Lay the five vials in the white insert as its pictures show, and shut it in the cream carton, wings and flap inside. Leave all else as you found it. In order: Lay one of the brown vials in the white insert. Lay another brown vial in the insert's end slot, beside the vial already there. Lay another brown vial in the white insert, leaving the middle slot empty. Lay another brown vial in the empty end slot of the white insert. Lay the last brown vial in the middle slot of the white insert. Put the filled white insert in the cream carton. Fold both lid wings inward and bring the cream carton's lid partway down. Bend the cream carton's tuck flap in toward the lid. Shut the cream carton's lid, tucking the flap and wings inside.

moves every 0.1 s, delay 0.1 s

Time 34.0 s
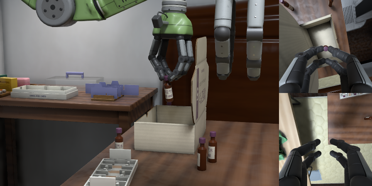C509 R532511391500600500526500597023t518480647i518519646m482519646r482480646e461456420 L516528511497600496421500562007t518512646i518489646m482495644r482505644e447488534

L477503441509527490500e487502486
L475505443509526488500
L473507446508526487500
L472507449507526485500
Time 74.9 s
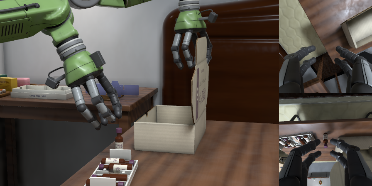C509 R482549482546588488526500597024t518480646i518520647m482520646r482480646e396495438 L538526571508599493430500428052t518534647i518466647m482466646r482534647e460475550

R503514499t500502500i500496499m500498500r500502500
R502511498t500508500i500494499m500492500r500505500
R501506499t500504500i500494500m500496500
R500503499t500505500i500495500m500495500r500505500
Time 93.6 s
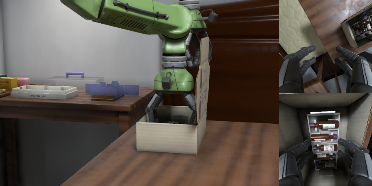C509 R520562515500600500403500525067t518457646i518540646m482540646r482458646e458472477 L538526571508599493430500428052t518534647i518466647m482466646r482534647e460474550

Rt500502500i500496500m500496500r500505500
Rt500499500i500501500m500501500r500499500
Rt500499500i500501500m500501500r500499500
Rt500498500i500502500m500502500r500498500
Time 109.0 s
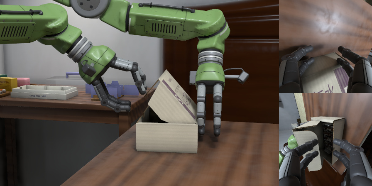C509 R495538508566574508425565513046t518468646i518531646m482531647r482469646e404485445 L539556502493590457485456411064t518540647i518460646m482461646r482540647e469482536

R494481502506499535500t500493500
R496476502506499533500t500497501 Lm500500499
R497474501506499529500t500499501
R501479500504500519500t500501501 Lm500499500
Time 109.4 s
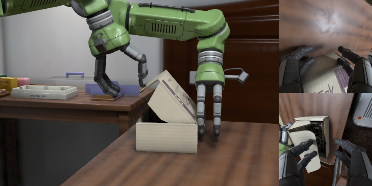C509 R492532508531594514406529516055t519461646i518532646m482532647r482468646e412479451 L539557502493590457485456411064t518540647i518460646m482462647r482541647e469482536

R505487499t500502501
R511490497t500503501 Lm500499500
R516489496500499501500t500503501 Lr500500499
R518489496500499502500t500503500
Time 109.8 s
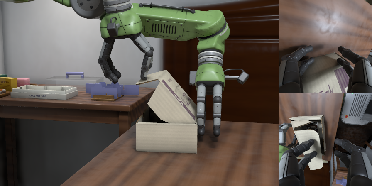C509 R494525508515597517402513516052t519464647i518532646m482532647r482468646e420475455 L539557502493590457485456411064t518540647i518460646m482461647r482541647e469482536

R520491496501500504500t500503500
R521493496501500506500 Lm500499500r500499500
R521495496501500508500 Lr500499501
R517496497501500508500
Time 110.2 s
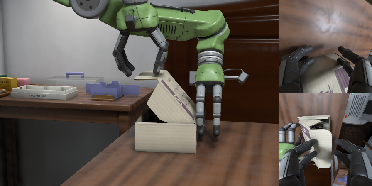C509 R504522506508598518401505516048t519468647i518532646m482532647r482468646e432470460 L539557502493590457485456411064t518540647i518460646m482460647r482541646e469482536

R512497497502500506500
R506498498501500503500
hold
hold
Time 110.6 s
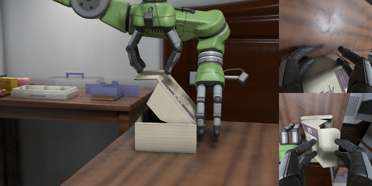C509 R508521506500598519401497516048t519468647i518532646m482532647r482468646e438468461 L539557502493590457485456411064t518540647i518460646m482460647r482540647e468482536

hold
hold
hold
R498502499500500496500
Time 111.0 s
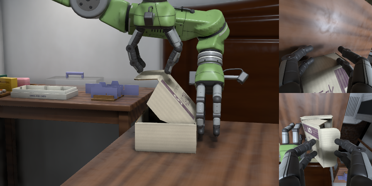C509 R508521506501598519401497516048t519468647i518532646m482532647r482468646e438468461 L539557502493590457485456411064t518540647i518460646m482460647r482540647e468482536

R496504498499500492500
R494506498498500487500
R494506499497499483500
R494506499497499481500
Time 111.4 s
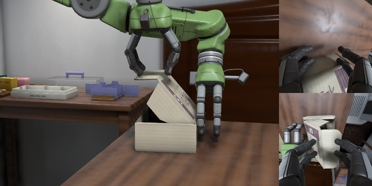C509 R508523505514598517402511515048t519468647i518532646m482532647r482468646e429473458 L539557502493590457485456411064t518540647i518460646m482460647r482540647e468482536

R495506500497500481500
R497508500497500483500
R500510499498500488500
R504513499500500498500
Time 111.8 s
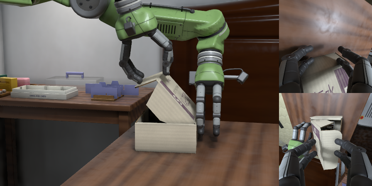C509 R507525505537592514407535514049t519468647i518532646m482532647r482468646e419479455 L539557502493590457485456411064t518540647i518460646m482460647r482540647e469482536

R506515498501500507500
R509515498502500513500
R508516498503500514500
R504515499
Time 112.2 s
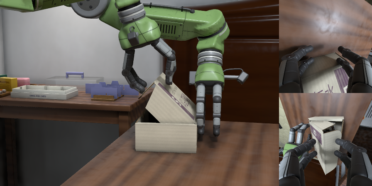C509 R509531505529594514405527515050t519468647i518534647m482532647r482468646e424478457 L539557502493590457485456411064t518540647i518460646m482460647r482540647e469482536

R500515499500500500500
R496516500499500495500i500495500
R495516500499500493500i500494500
R494517500499500493500i500493500
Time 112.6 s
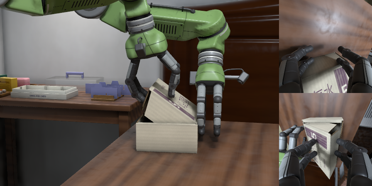C509 R509538505526595515404523515052t519468647i518536647m482533647r482468646e425480457 L539557502493590457485456411064t518540647i518460646m482460647r482540647e469482536

R493515500499500494500i500492500
R490512501500500497500 Lm500501500
R488508502501500502500i500493500m500498500 Lr500501499
R486505502502500507500t500502499i500493499m500499500
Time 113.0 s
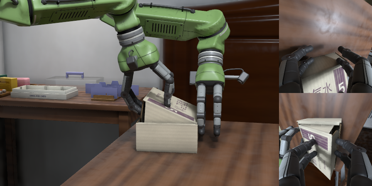C509 R506543506531594514405529515051t519466647i518533647m482532647r482468646e421483456 L539557502493590457485456411064t518540647i518460646m482460647r482540647e469482536

R486504501502499511500 Lr500501500
R489505501502500515500t500505499
R493507500503500518500i500498500 Lr500500501
R497508500503500517500t499506499i500499500 Lr500499500
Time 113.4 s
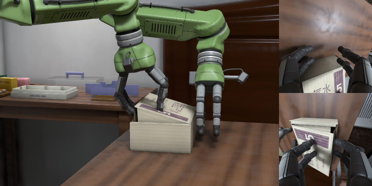C509 R502545506515597517402513515048t519465647i518529646m482532647r482468646e427481457 L539557502493590457485456411064t518540647i518460646m482460647r482541646e469482536

R498508500503500514500i500501500
R497506500502500509500t500506500i500503500
R497503500501500505500i500504500
hold
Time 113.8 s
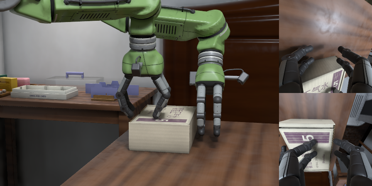C509 R501548506499598520401496515044t518470646i518530647m482532647r482468646e433479459 L539557502493590457485456411064t518540647i518460646m482460647r482540646e468482536

R498501499t500502500
Rt500501500
hold
R498501499t501500500
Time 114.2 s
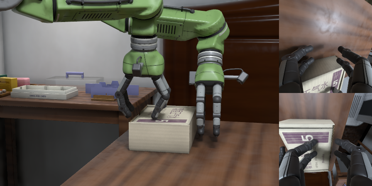C509 R501547506498598520401495515045t518470646i518532647m482532647r482468646e433479459 L539557502493590457485456411064t518540647i518460646m482460647r482540646e469482536

R498498499t500499500 L502498499
R498493498 L505494499
R498485496t500499500 L509485500
R497478491t500498500 L512476503e510492501
R493474483 L512465510e508491504
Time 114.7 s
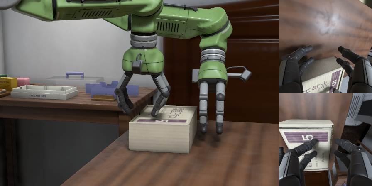C509 R501544505498598520401495515047t518469646i518532647m482532647r482468646e432478458 L542553502493590457485456411064t518540647i518460646m482460647r482540646e471480536

R490473475e494494494 L509457519e506486507
R489472469 L506455530
R488473466 L504457538
R488474466 L502460542
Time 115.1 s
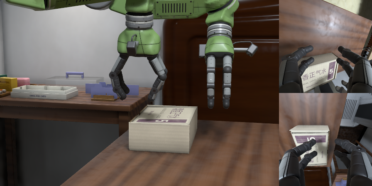C509 R497533495499598520401495515048t518468646i518532647m482532647r482468646e426475453 L546536512494590457485456411064t518540647i518460646m482460647r482540646e473474540

R489475469e489500490 L502463541
R491481476e493505493 L501472533
R494488484e497505496 L501481522
R497494491 L500491510
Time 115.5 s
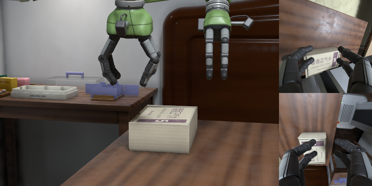C509 R494524484499598520401495515048t518468646i518532647m482532647r482468646e421476449 L547523527494590456485456411064t518540647i518460646m482460647r482540646e474468545

hold
R499499499
R499499500 L498499499
hold
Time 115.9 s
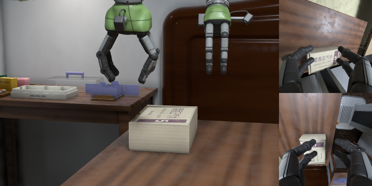C509 R494523482498598520401495515048t518468646i518532647m482532647r482468646e422476449 L547522528493590457485456411064t518540647i518460646m482460647r482540646e475467546

hold
hold
L498498500
hold
hold
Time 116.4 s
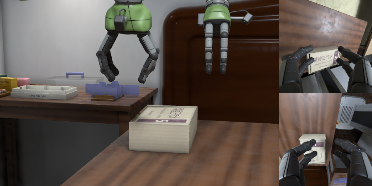C509 R494523482498598520401495515048t518468646i518532647m482532647r482468646e422476449 L547522529493590457485456411064t518540647i518460646m482460647r482540646e474467546

hold
hold
hold
hold
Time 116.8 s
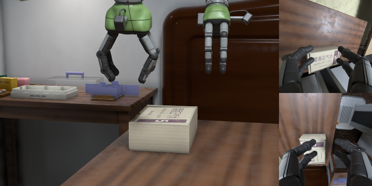C509 R494523482498598520401495515048t518468646i518532647m482532647r482468646e422476449 L547522529493590457485456411064t518540647i518460646m482460647r482540646e474467546

hold
hold
hold
hold
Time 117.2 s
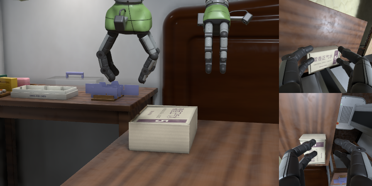C509 R494523482498598520401495515048t518468646i518532647m482532647r482468646e422476449 L547522529493590457485456411064t518540647i518460646m482460647r482540646e474467546

done
